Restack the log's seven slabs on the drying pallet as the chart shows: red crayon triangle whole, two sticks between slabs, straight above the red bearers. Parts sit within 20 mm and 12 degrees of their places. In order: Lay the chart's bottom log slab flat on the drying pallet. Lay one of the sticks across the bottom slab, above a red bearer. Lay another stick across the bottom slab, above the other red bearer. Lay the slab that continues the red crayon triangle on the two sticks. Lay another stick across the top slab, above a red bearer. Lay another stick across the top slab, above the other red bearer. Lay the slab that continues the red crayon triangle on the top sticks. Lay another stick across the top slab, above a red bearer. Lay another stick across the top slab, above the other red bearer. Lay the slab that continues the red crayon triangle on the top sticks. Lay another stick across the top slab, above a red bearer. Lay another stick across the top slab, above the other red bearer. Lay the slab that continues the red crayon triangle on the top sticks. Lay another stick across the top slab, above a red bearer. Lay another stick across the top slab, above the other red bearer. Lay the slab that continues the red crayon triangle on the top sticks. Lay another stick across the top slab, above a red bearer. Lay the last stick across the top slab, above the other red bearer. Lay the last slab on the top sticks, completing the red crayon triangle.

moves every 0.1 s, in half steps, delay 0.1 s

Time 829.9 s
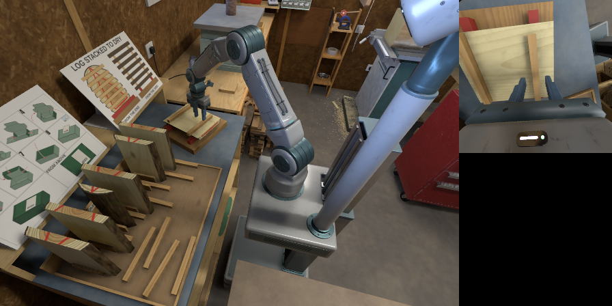C547 R467679477500600500581499442040e514569423

R502520501502500501500
R502536501
R502538501e485516507
R500530500
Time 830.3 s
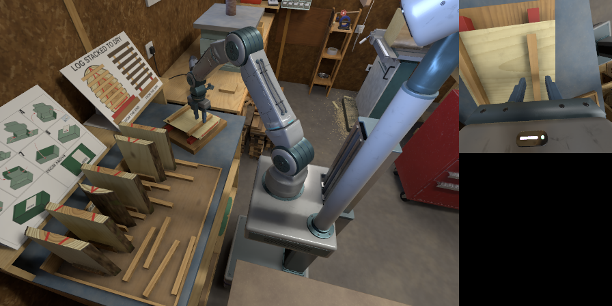C547 R468685477500600500581500442040e512571425

R500522497
R501518498
R500512500
R500508500
